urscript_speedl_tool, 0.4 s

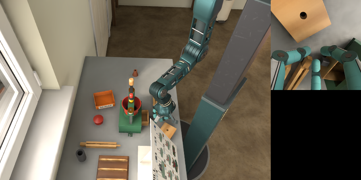R 142 1001 617, -21 98 1, -98 -21 3, 23, tips 0 -20 153, 17 10 153, -17 10 153. Base. Camera 1042, 2 78 63, 100 -3 0

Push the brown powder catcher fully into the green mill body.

speedl(in_tool([0.003, 0.063, 0.028, 0.00, 0.00, 0.00]), a=5)
rq_move(220)
set_thumb([0.000, 0.001, 0.000])
set_index([0.001, 0.001, -0.003])
set_middle([0.000, 0.002, 0.000])
set_base([0.000, 0.000, 0.000])
